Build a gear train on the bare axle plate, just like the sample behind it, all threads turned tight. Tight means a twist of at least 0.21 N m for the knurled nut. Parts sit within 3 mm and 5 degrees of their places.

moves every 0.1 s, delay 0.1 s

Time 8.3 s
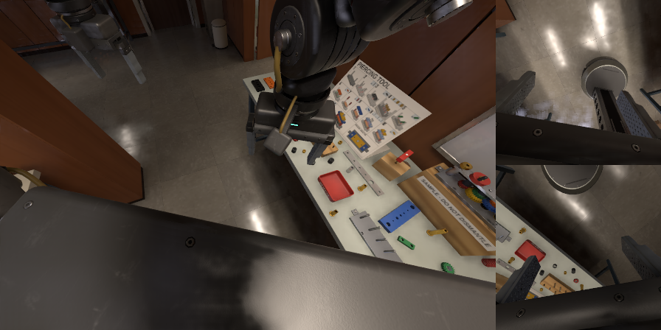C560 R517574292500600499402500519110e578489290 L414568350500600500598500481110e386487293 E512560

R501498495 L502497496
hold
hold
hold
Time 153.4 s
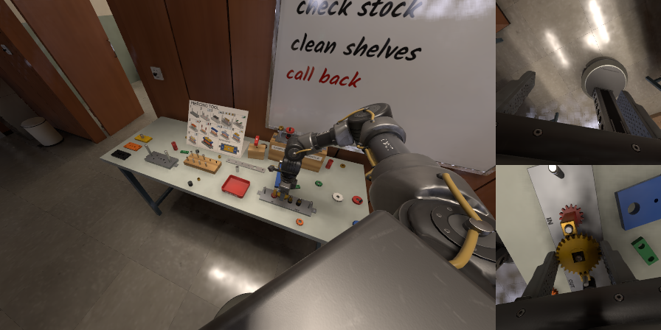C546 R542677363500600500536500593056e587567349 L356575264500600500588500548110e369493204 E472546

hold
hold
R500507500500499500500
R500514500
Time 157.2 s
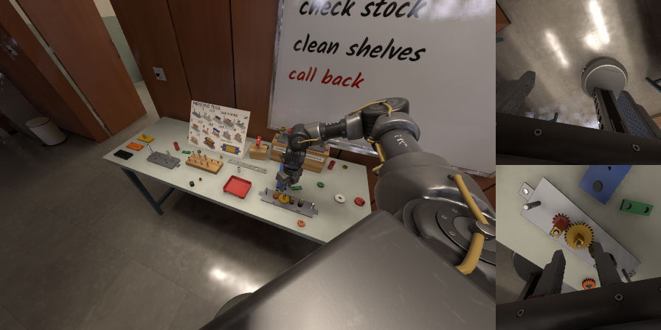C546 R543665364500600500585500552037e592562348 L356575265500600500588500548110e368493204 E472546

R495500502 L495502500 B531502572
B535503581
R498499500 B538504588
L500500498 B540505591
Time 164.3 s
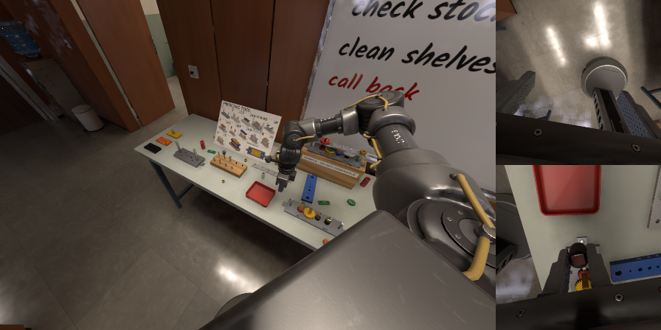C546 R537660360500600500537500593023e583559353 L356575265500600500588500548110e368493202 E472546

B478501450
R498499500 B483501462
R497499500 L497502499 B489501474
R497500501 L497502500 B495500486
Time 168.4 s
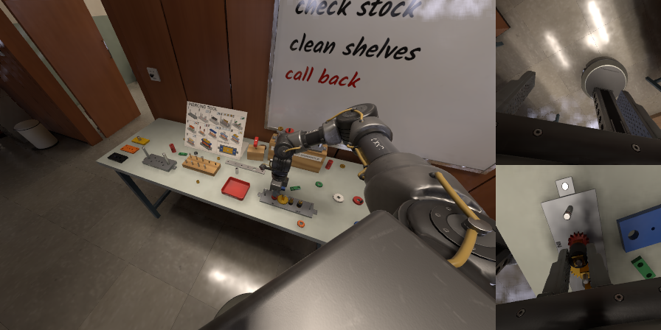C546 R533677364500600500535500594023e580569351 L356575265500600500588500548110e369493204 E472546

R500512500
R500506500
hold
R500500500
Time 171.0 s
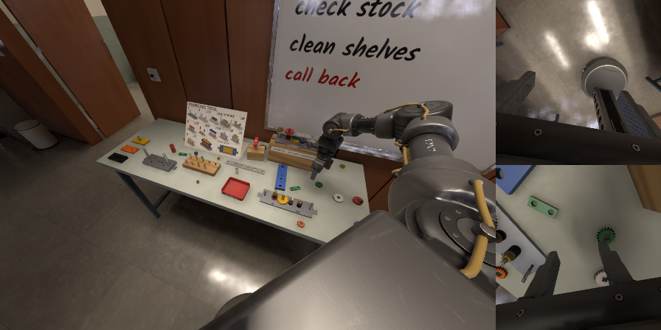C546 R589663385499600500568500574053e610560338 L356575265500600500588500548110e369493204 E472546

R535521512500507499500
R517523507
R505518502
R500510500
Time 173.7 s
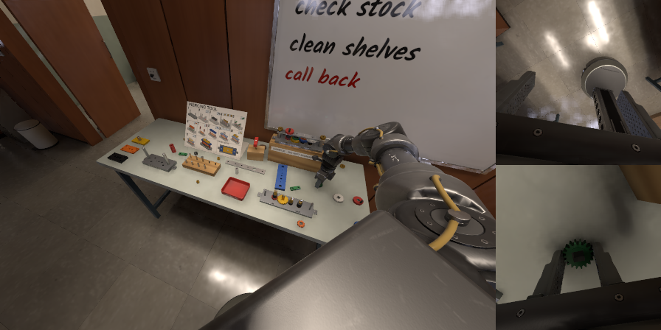C546 R598689389500600500572500569038e599578341 L356575265500600500588500548110e369493204 E472546

R499467500
R498455498
R491450494500498501500
R479455487500495501500
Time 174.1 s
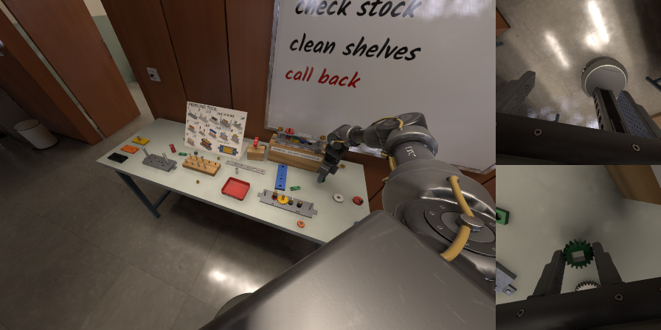C546 R598675388500600501572499569038e605569340 L356575265500600500588500548110e369493203 E472546

R466469479499491500500
R456484474499489500500e504487499
R451496472499487500500
R449500471500487500500
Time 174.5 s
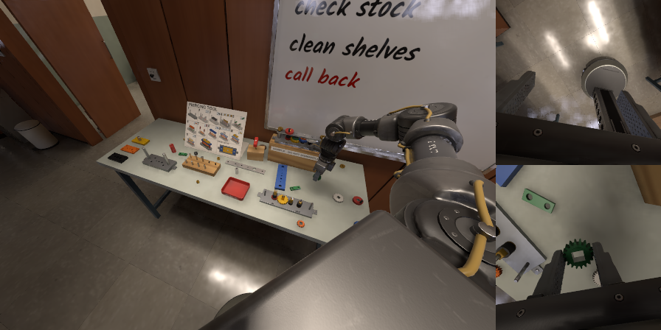C546 R584664380500600501563500578038e611560337 L356575265500600500588500548110e369493204 E472546

R448501470500487500500
R450501470499487500500
R451501471499487500500
R452500473500487500500e476501515
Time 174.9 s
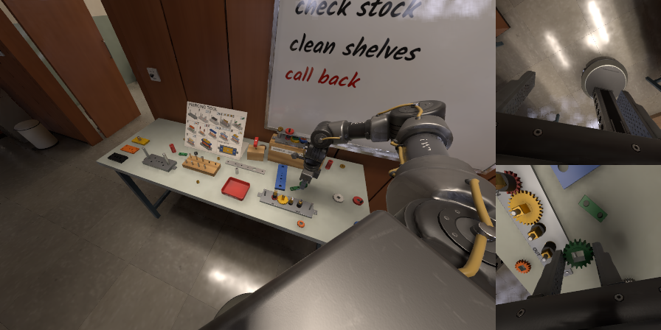C546 R564665368500600500547500588038e607560340 L356575265500600500588500548110e369493204 E472546

R459500476500489500500e476501514
R469500482499492500500e483500510
R481500489499495501500e489500506
R493500495
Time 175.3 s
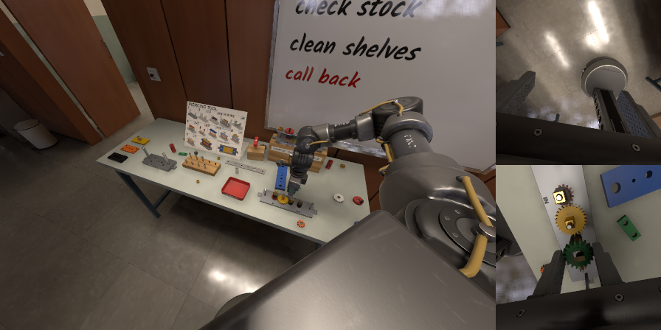C546 R549664359500600500535500594038e599560345 L356575265500600500588500548110e369493204 E472546

hold
hold
hold
R492504503
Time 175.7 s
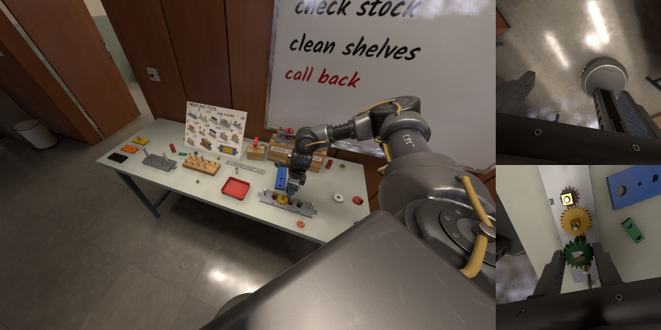C546 R548665358499600500534500594038e597560345 L356575265500600500588500548110e369493204 E472546

R485508506
R484512506
R490514504
R496515501
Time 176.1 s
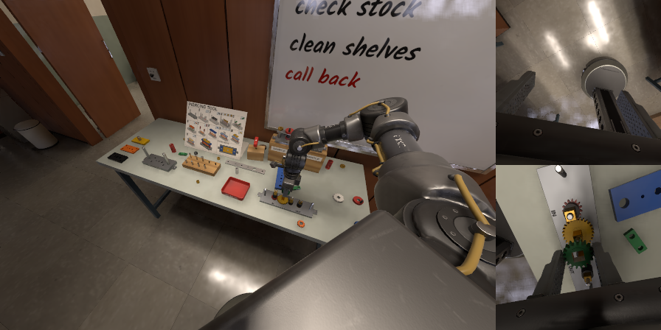C546 R544668360500600500534500594038e593562347 L356575265500600500588500548110e369493204 E472546

R500514500
R501513500501501500500
R501511500
R500509500
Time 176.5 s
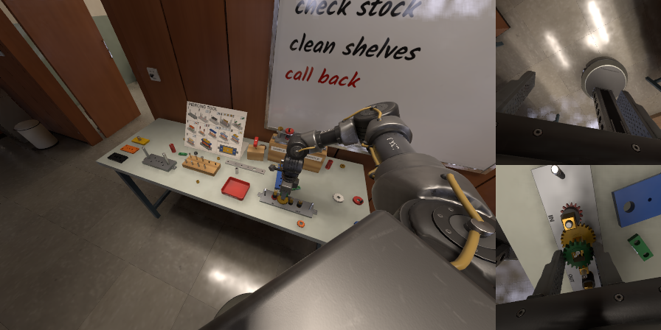C546 R543674361500600500535500594038e590566348 L356575265500600500588500548110e369493204 E472546

R499506500
R499505500
R500504500
R501503500
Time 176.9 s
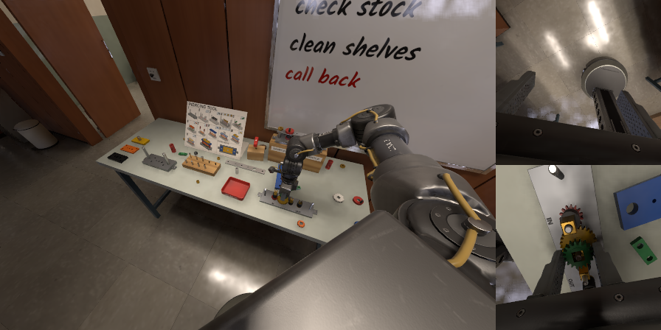C546 R543676360500600501535500594038e589568348 L356575265500600500588500548110e369493204 E472546

hold
R500502500
hold
hold
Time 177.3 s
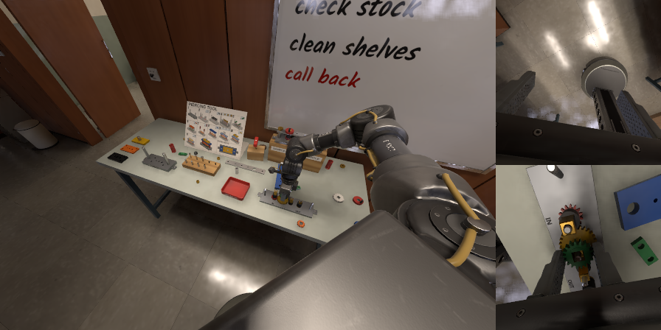C546 R543677360500600501535500594038e589568348 L356575265500600500588500548110e369493203 E472546

R500506500
R500513500
R500514500
R500510500
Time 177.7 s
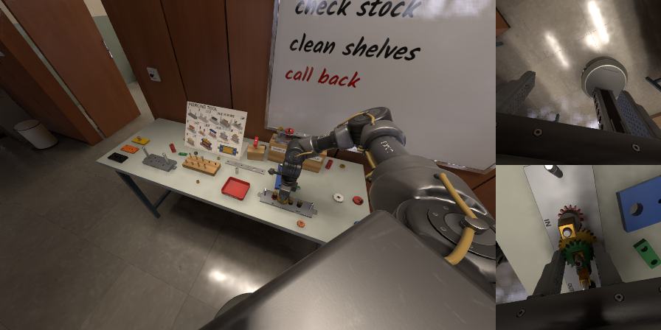C546 R543681361500600500535500594038e588571348 L356575265500600500588500548110e369493204 E472546

hold
hold
hold
hold
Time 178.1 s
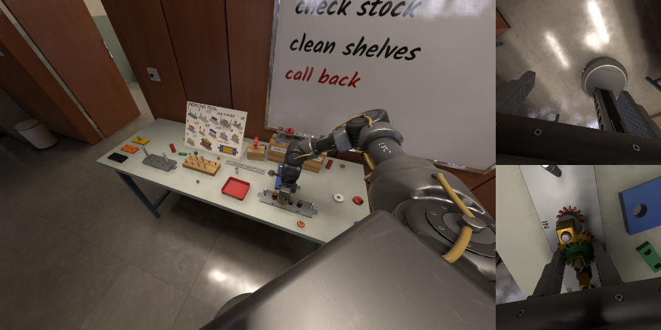C546 R543682360500600501535500594038e587571348 L356575265500600500588500548110e369493204 E472546

R500500500500500500510
hold
hold
hold
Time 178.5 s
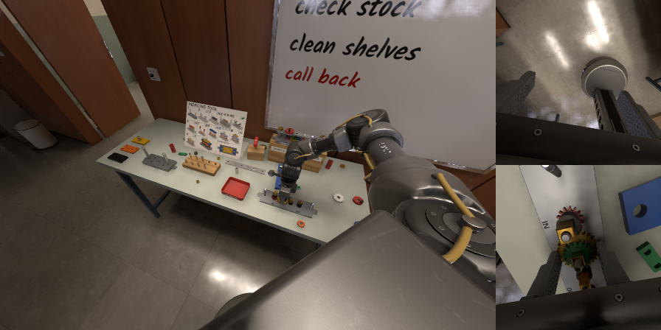C546 R543682360500600501535500594048e588571348 L356575265500600500588500548110e369493203 E472546

R500494500
R500484500
R501471500
R503459498499501500500
R514460494499507500516
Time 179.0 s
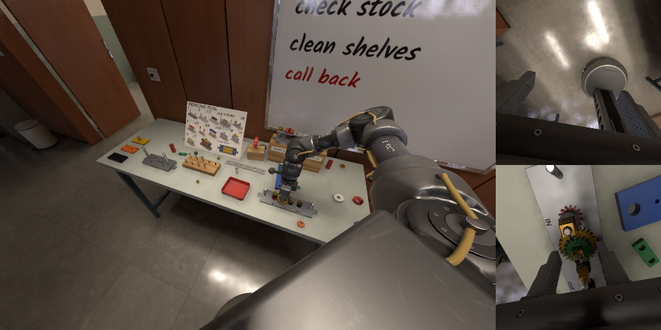C546 R543676360500600501535499594048e589568348 L356575265500600500588500548110e369493203 E472546

R532473487500515500500e534481485
R547488481500522499500e546490476
R553497478500526500500e549496470
R555500478499527500500
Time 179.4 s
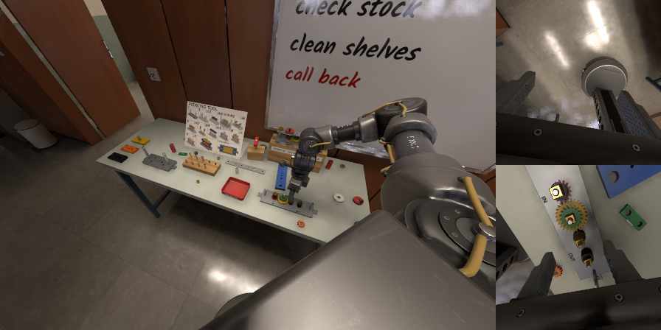C546 R554664356500600501551499586064e603561342 L357575265500600500588500548110e369493204 E472546

R554501478499526500500
R553500479500526500500
R553500478500526500500
R554500478500526500500
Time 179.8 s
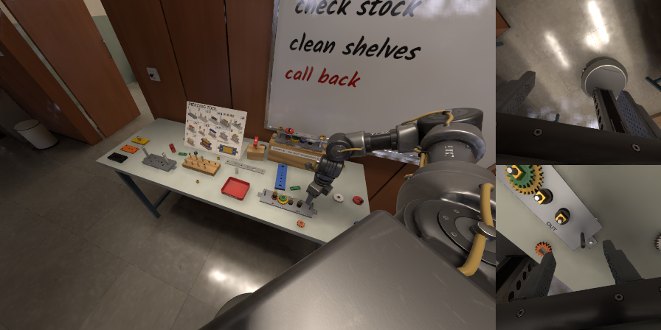C546 R575664348500600500578500562064e621560328 L356575265500600500588500548110e369493203 E472546

R554500478500526500500
R554500478500526500500
R553500479500526500500
R553500479500526500500
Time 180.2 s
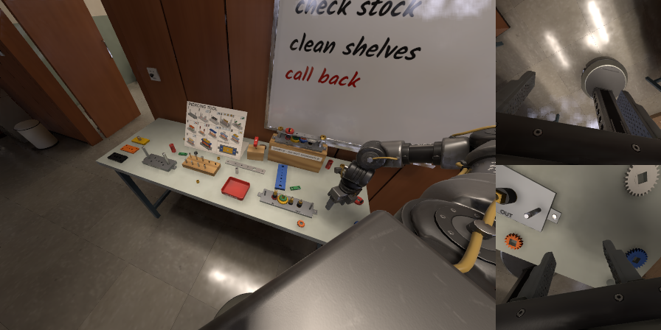C546 R597664340500600501595500530064e636559309 L356575265500600500588500548110e369493204 E472546

R553500479500526500500e519496454
R551503479500525500500e515498459
R548508481500524500500e511499466
R537514485499518500500e505501482
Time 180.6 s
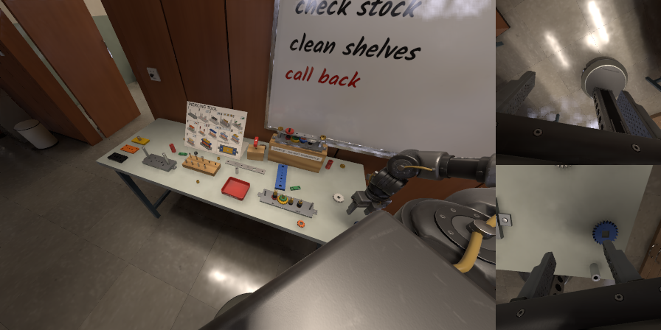C546 R618665332499600501600501494064e645557291 L356575265500600500588500548110e369493204 E472546

R520518493500510500500
R506516498500503499500
hold
hold
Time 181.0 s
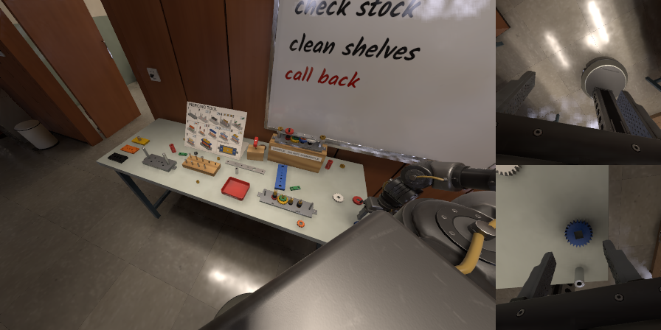C546 R628671328500600500597500477064e646558288 L356575265500600500588500548110e369493204 E472546

hold
R501500499
R501502500
R501510500
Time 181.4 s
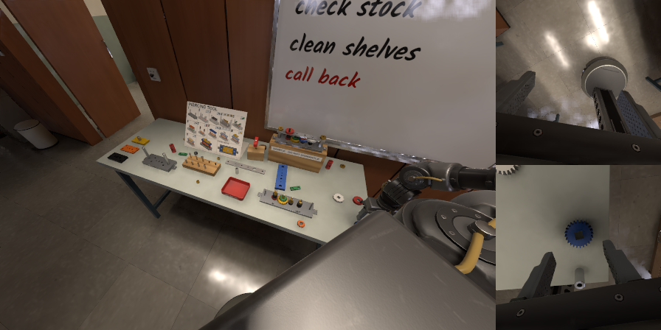C546 R628672328500600500597500478064e646558289 L356575265500600500588500548110e369493204 E472546

R501520501e494498520
R500527501e489499531
R500530500e487501535
R500526500e487505529
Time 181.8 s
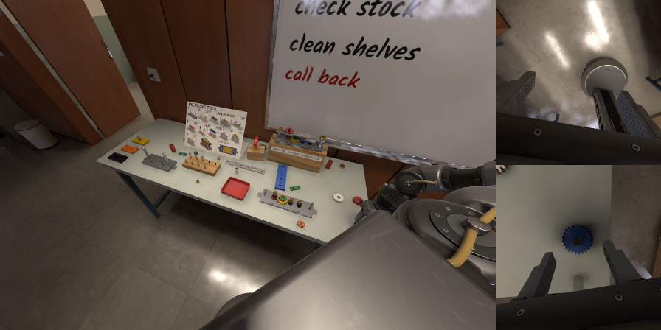C546 R628679328500600500597500478064e643558296 L356575265500600500588500548110e369493204 E472546

R500521499e490506522
R500514500
R500511499
R500506500
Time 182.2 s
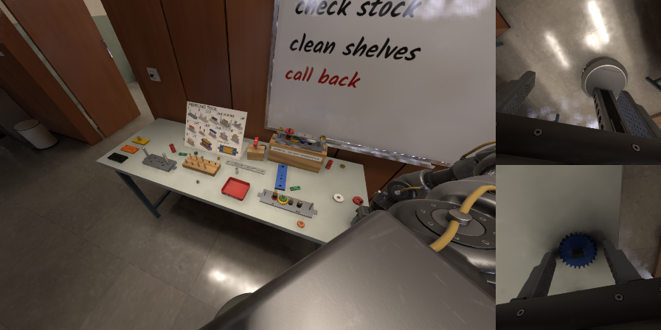C546 R628688328500600500597500478064e638560305 L356575265500600500588500548110e369493203 E472546

hold
hold
hold
R500499500500500500476
hold
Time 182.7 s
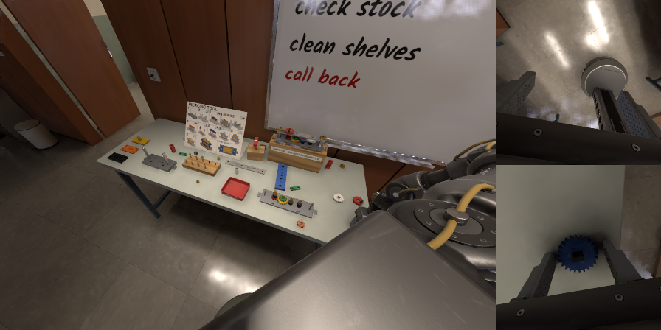C546 R628689328500600500597500478064e637561307 L356575265500600500588500548110e369493204 E472546

R500500500
hold
hold
hold
R500494500
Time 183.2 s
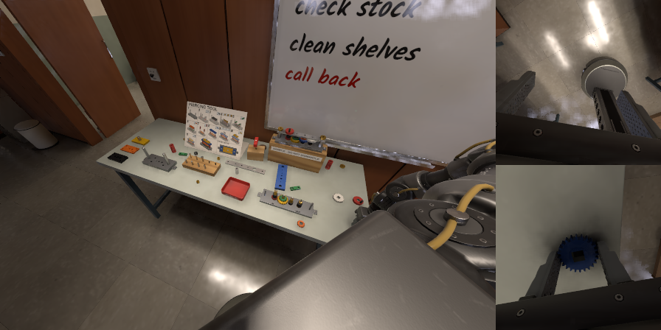C546 R628689328500600500597500478050e638561307 L356575265500600500588500548110e369493204 E472546

R500482500
R499466500e513481475 Le500501500
R498452500500499500500e515476467
R490449503500493500500
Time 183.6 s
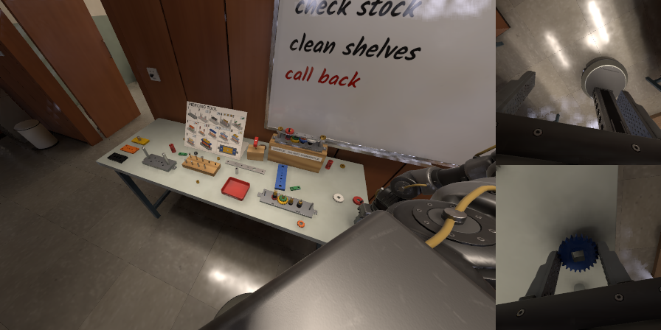C546 R628680328500600500597500478050e640557301 L356575264500600500588500548110e369493203 E472546

R474456510500485501500
R460471516499476500500
R449487522499470500500
R444498524500467500500
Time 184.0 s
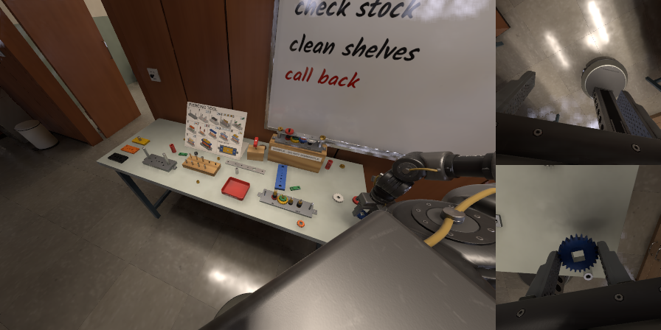C546 R617665332500600500600500501050e643552295 L356575265500600500588500548110e369493204 E472546

R442501524500466500500
R444500523500466500500
R444500522500466500500
R444500522500466500500
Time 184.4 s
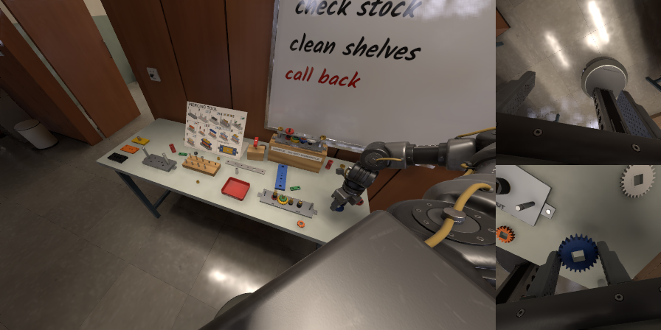C546 R595665341500600500588500547050e636558310 L356575265500600500588500548110e369493203 E472546

R444500522500466500500
R444500523500467500500
R446500522500468500500e461511539
R454500518500473500500e463508533
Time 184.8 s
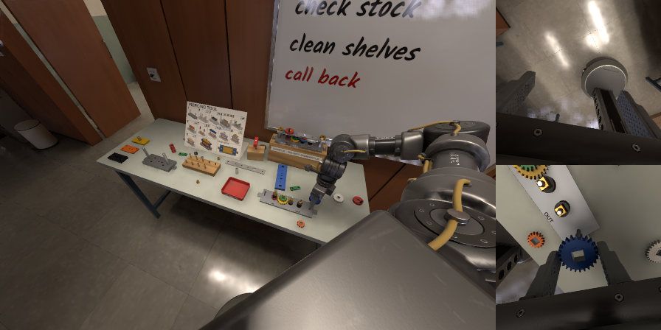C546 R572665349500600500558500582050e623565326 L356575265500600500588500548110e369493203 E472546

R465500514500479500500e472503524
R479500507500487500500
R491500503
hold
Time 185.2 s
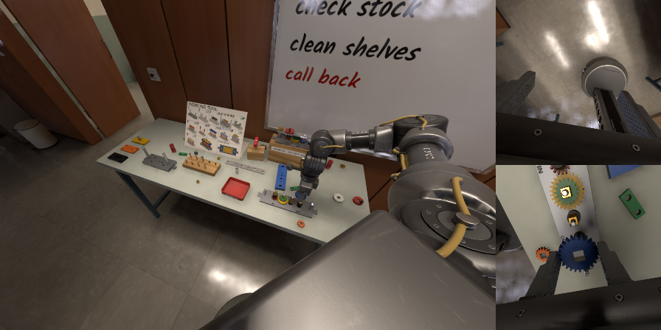C546 R560665354500600500535500594050e611567336 L356575265500600500588500548110e369493203 E472546

hold
hold
R492503503
R484506506
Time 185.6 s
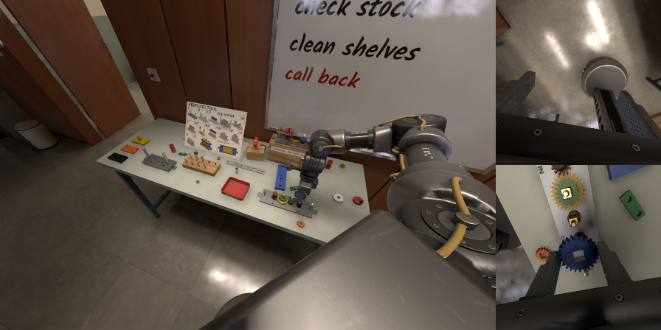C546 R559665354500600500535500594050e610567337 L356575265500600500588500548110e369493204 E472546

R482510507
R486513505
R493515503
R498515501
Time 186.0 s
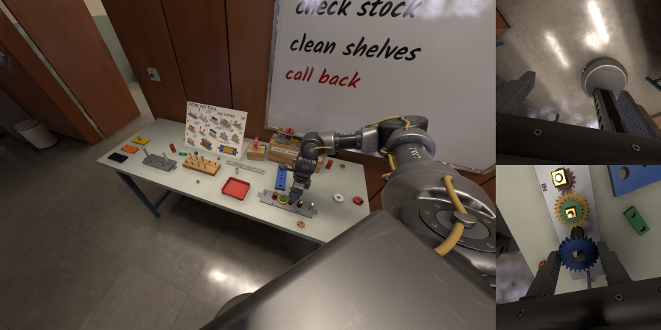C546 R553669357500600500535500594050e605570340 L356575265500600500588500548110e369493203 E472546

R501513500
R500511499
R500509500
R500507500
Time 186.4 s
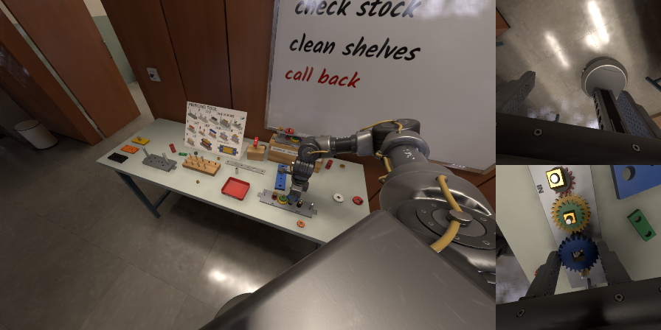C546 R553675357500600500535500594050e602573341 L356575265500600500588500548110e368493204 E472546

R500505500
R500504500
R500503500
hold
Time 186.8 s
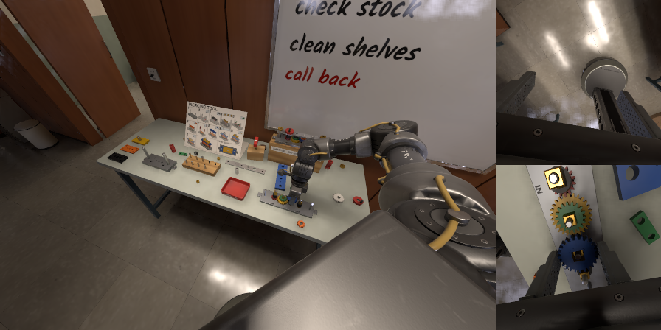C546 R553677357500600500535500594050e602574341 L356575265500600500588500548110e369493204 E472546

hold
hold
hold
hold
R500503500501499500500
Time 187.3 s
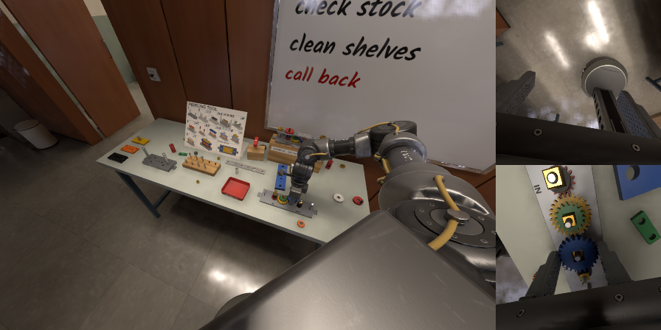C546 R553677357500600500535500594050e602575340 L356575265500600500588500548110e369493203 E472546

R500507500
R500508500
R500506500
R500505500
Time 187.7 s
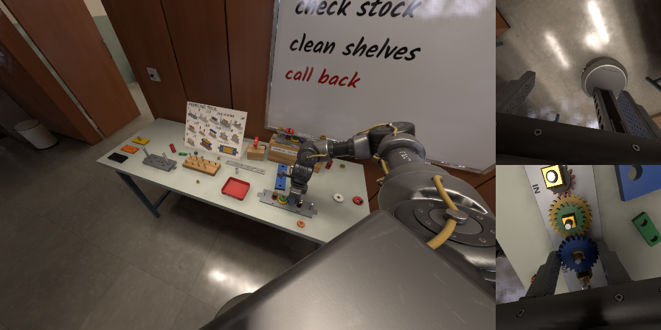C546 R553679357500600501534500594050e601576341 L356575265500600500588500548110e369493204 E472546

R500505500
R500505500
R500505500
hold
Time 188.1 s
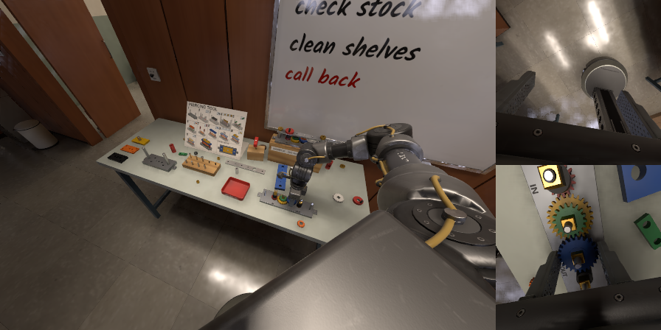C546 R553682357500600501534500594050e601577341 L356575265500600500588500548110e369493204 E472546

hold
hold
R501500500500500500510
hold
hold
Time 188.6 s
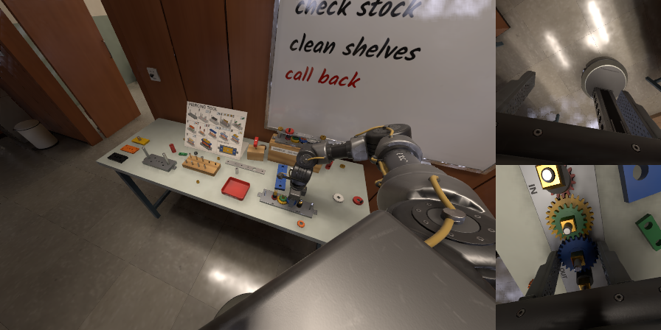C546 R553682357500600500534500594054e601577341 L356575265500600500588500548110e369493204 E472546

hold
R500498500
R500489499
R499477499
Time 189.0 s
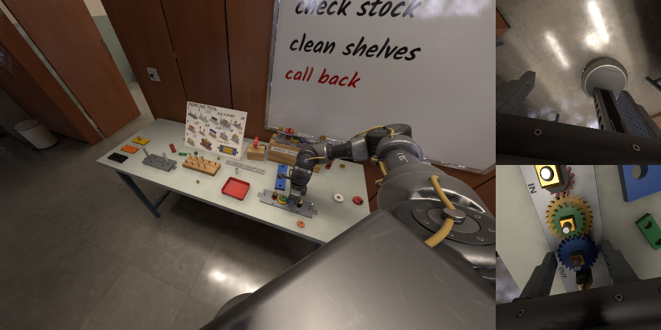C546 R553682357500600500534500594060e601577340 L356575265500600500588500548110e369493203 E472546

R499463500
R500452500
R500445500499501500500
R500444502499504500477e507471500
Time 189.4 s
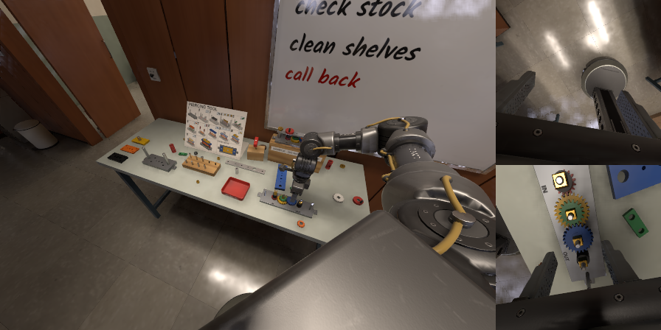C546 R553663357499600501534500594060e606568340 L356575265500600500588500548110e369493204 E472546

R499450509499517500500e501470503
R497460517500531500500e494469507
R496477524499541500500e488474510
R496491528499546500500e486485510
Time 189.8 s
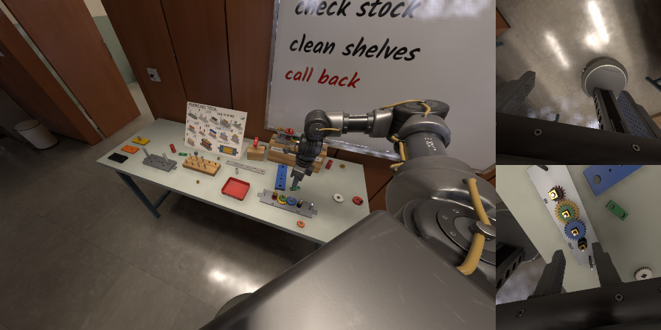C546 R552648361499600501559500581037e606559341 L356575265500600500588500548110e369493204 E472546

R496499528499548500500e485495510
R496500528500548500500
R496500528500549499500
R497500527500548499500
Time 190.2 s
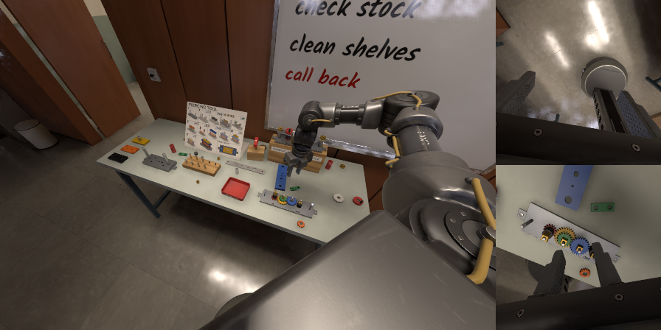C546 R551647372499600500596501527037e600556344 L356576265500600500588500548110e369493203 E472546

R495499527500549500500e483498509
R496500527501548500500e483495509
R496499527501546500500e482495507
R497499525500543500500e482497508
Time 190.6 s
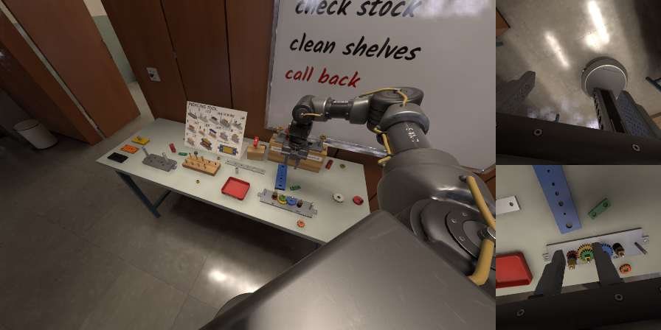C546 R549646383500600500592500461037e593555347 L356575265500600500588500548110e369493203 E472546

R498500520500535500500e484498506
R498500513500525500500
R498499507501513500500
R500500502
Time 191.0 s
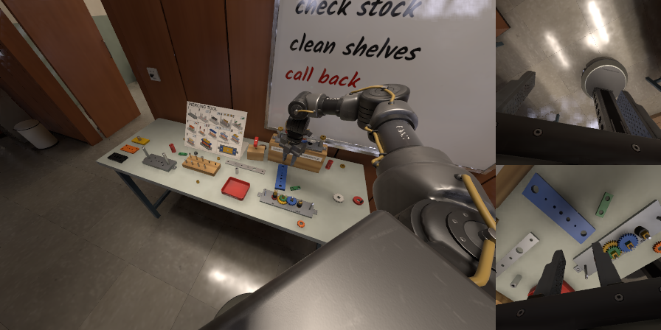C546 R548646390500600500567500426037e587554350 L356575265500600500588500548110e369493203 E472546

hold
hold
B502500502
B510500508
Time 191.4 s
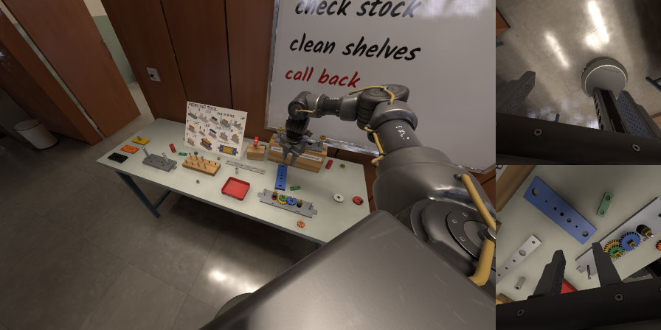C546 R548646391500600501566501425037e587555350 L356575265500600500588500548110e369493204 E472546

B521500517
B532501527
R495502504 L495503504 B542501537
B551502543
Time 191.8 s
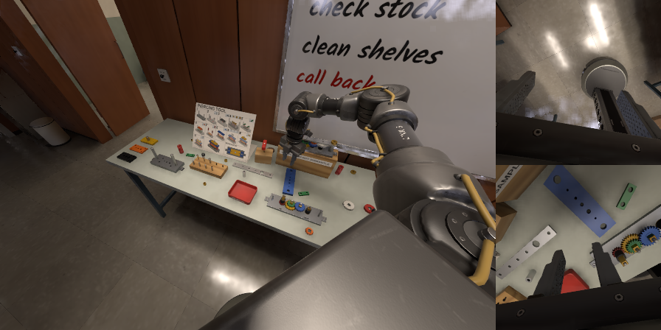C546 R547646391499600501566501425037e589555348 L356575265500600500588500548110e368493205 E472546

B558503548
L498501500 B562503553
B566503554
B567503555
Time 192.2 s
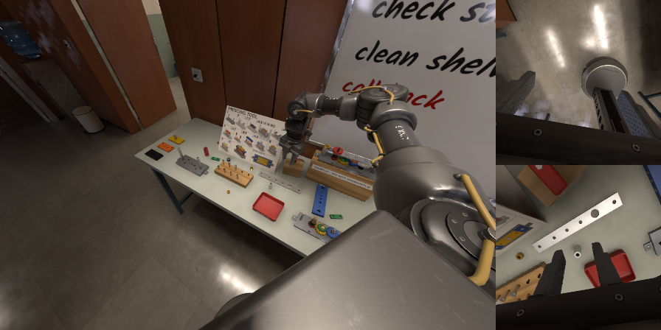C546 R547646391500600500566501425037e591555345 L356575264500600500588500548110e370493203 E472546

R499500500 B568504556
B565504555
B560503549
B553502542
